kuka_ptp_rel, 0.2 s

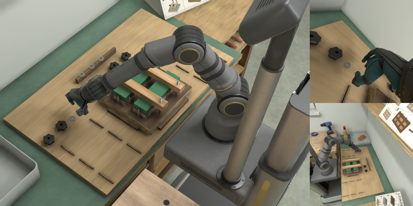R joints -36 31 2 103 -57 31 89, 495 248 66, 0 -1 -100, 99 -11 0, 21, tips 13 16 90, 14 63 92, 5 37 63. Torso joints 495. Base. Camera -244 928 1326, 34 -53 -78, -80 -59 6

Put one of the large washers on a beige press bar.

PTP_REL {A1 0.25, A2 2.52, A3 0.52, A4 -2.22, A5 -0.42, A6 -1.13, A7 -2.05}
GRIP(21.0)
